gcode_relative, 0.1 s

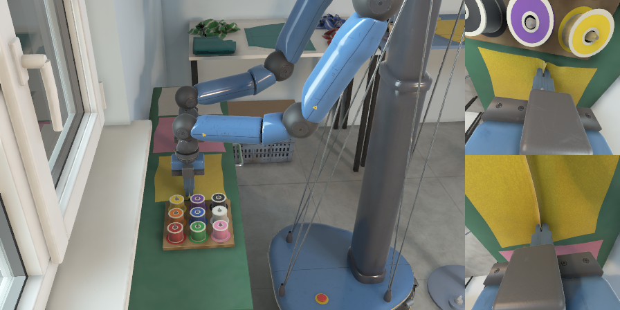R 530 -67 763, 1 0 -100, 100 -1 1, 2. L 532 116 763, 0 1 -100, 100 -1 0, 2. Base. Camera 480 1312 1682, -5 -83 -55, -100 7 0

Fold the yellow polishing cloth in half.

T1 G91 G1 X0.0 Y0.0 Z0.0 A0.0 B0.0 C0.0 S0.0
T2 G91 G1 X0.1 Y0.5 Z0.0 A0.0 B0.2 C0.0 S0.0
